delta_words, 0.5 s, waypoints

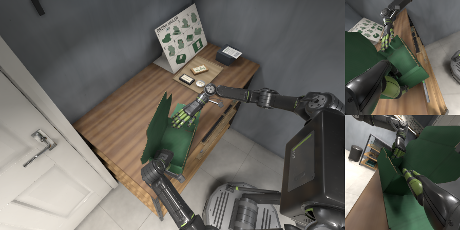R 85 893 564, -26 90 -35, -72 -42 -56, 30, tips 56 104 75, 27 143 97, 4 153 102, -17 145 98, -40 122 86. L -21 863 326, 0 100 2, -33 2 -94, 4, tips 16 -32 124, 17 -51 122, 6 -51 69, -10 -44 55, -22 -42 51. Base. Camera 1770, 0 82 58, 100 0 0

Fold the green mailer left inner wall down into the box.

R down 3 tipright 1 close 1t500500500i500500500m500500500r499499500l500502498 L down 2 tipnear 2 ccw 1 close 4t504462482i505523486m500502499r500500501l501500501 B500500500
